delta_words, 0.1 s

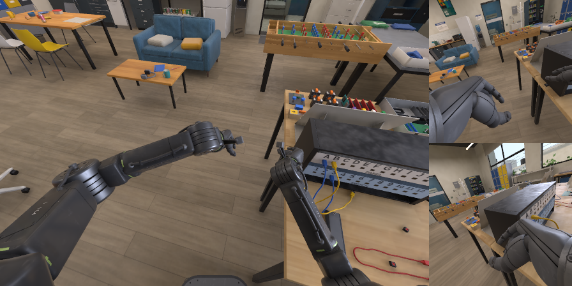R 277 518 423, -14 58 80, 98 0 17, 16, tips 13 19 104, 13 60 105, 6 36 62, -8 34 55, -18 32 50. L 67 455 370, 44 90 -3, -6 -1 -100, 11, tips 13 -23 104, 13 -56 105, 5 -37 62, -9 -34 55, -18 -33 49. Base. Head 0 48. Camera 741, 0 75 66, 100 0 0

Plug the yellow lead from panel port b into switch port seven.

R up 3 near 5 tipaway 0 open 1t500500500i500500500m500501499r500500500l500500500 L up 2 near 5 tipaway 0 open 1t500500500i500500500m500500500r500500500l500500499 B501500501
